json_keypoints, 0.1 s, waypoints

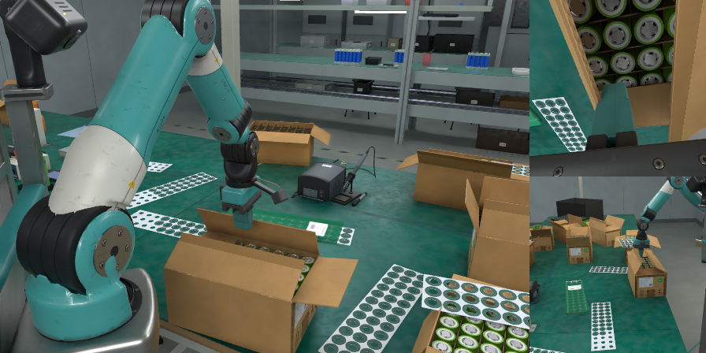R 524 237 225, 3 4 -100, -64 -76 -5, 0. Camera 317 -630 692, 26 89 -37, 96 -28 0
{"arm": {"points": [520.0, 232.9, 344.9, 530.5, 245.1, 225.5, 517.6, 229.8, 224.5]}}

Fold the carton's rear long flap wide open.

{"arm": {"points": [544.6, 263.6, 353.0, 560.7, 282.6, 235.1, 547.1, 266.3, 232.6]}}
